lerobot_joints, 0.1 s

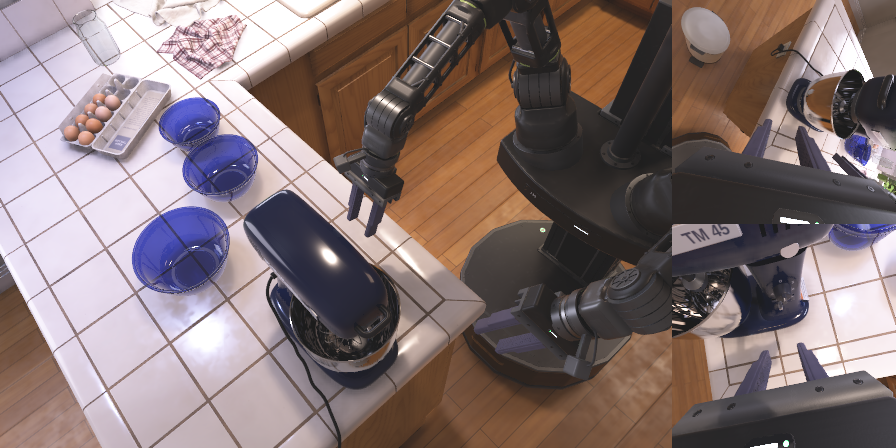R joints -33 18 -31 94 -14 52 8, 593 -215 162, 34 0 -94, 0 -100 0, 44. L joints -24 17 -26 88 21 57 7, 605 134 219, 34 -48 -81, 21 -80 56, 40. Torso joints 571. Camera 935 270 1078, -27 -47 -84, -77 63 -11
{"right_j1.pos": -32.6, "right_j2.pos": 18.1, "right_j3.pos": -31.0, "right_j4.pos": 94.2, "right_j5.pos": -14.1, "right_j6.pos": 51.8, "right_j7.pos": 7.9, "right_grip.pos": 40, "left_j1.pos": -24.0, "left_j2.pos": 17.4, "left_j3.pos": -26.1, "left_j4.pos": 88.0, "left_j5.pos": 20.7, "left_j6.pos": 57.1, "left_j7.pos": 6.5, "left_grip.pos": 37, "t1.pos": 570.8}

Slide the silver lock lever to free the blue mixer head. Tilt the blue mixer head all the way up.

{"right_j1.pos": -33.6, "right_j2.pos": 16.8, "right_j3.pos": -32.0, "right_j4.pos": 98.3, "right_j5.pos": -16.9, "right_j6.pos": 44.1, "right_j7.pos": 10.4, "right_grip.pos": 40, "left_j1.pos": -22.0, "left_j2.pos": 15.2, "left_j3.pos": -24.1, "left_j4.pos": 93.0, "left_j5.pos": 29.1, "left_j6.pos": 49.3, "left_j7.pos": 3.9, "left_grip.pos": 37, "t1.pos": 570.8}
